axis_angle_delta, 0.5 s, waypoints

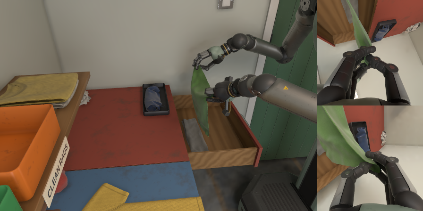R 563 -307 1024, 85 -6 -53, 52 -8 85, 0, tips 0 -1 141, 23 -1 143, 0 14 149, -23 0 143. L 566 -45 1006, 33 -76 -56, 92 11 38, 0, tips 0 -1 141, 23 4 142, 0 -14 149, -23 4 143. Base. Camera 839 796 1511, -5 -84 -54, -100 8 -3

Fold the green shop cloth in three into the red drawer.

right position: -1.4 -0.3 -1.3; rotation: -0.58 0.70 0.42 4.0; thumb: 0.0 1.0 -0.6; index: 0.0 0.0 0.0; middle: 0.0 -1.8 -0.7; ring: 0.0 0.0 0.0
left position: -1.2 0.0 -1.8; rotation: 0.49 -0.28 -0.83 0.9; thumb: 0.0 -0.9 -0.5; index: 0.0 0.0 0.0; middle: 0.0 1.8 -0.8; ring: 0.0 -0.1 0.0
base: 0.0 0.0 0.0
